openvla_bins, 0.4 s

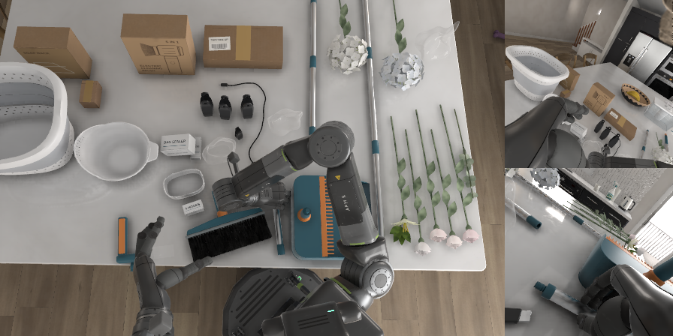R 65 75 1260, 14 17 98, 99 -11 -13, 13, tips 16 33 124, 21 60 125, 4 62 125, -12 61 122, -28 58 109. L -131 139 777, 54 -51 67, 79 58 -20, 96, tips 15 12 123, 21 -106 124, 4 -106 125, -13 -107 122, -28 -104 102. Camera 2171, 1 -28 -96

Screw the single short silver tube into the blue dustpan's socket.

129 128 128 128 128 128 50 127 119 130 128 134 129 128 131 129 128 131 128 128 131 128 128 128 128 128 128 128 255 128 128 128 128 128 128 128 128 128 128 128 128 128 128 128
